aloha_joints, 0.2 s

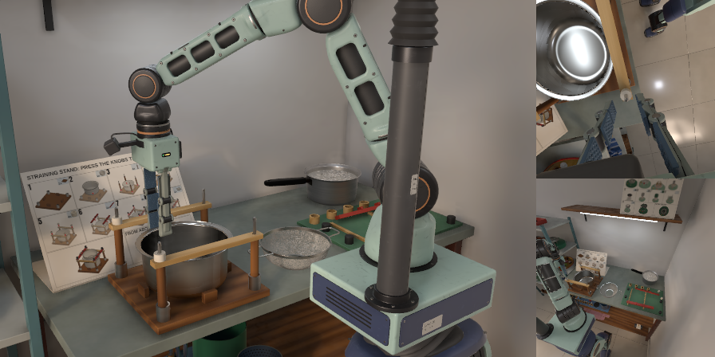R joints -54 21 -7 99 3 60 134, 351 355 1098, 0 -1 -100, -100 -3 0, 38. Torso joints 425. Base. Camera -656 798 1551, 77 -55 -32, -58 -82 1
[-0.941, 0.365, -0.130, 1.735, 0.049, 1.047, 2.338, 0.27, 0.425, 0.000, 0.000, 0.000]

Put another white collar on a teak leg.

[-0.940, 0.364, -0.130, 1.737, 0.049, 1.046, 2.336, 0.27, 0.425, 0.000, -0.002, 0.000]
